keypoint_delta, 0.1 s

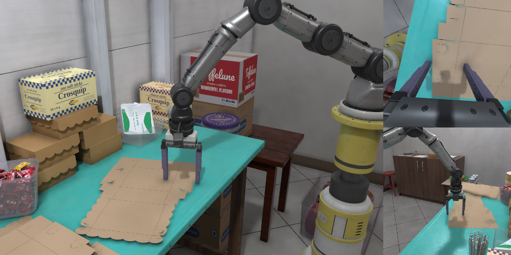R -24 493 851, 0 100 0, -99 0 16, 80. Camera 510, 0 37 93, 100 -1 0

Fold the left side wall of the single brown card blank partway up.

R500505500
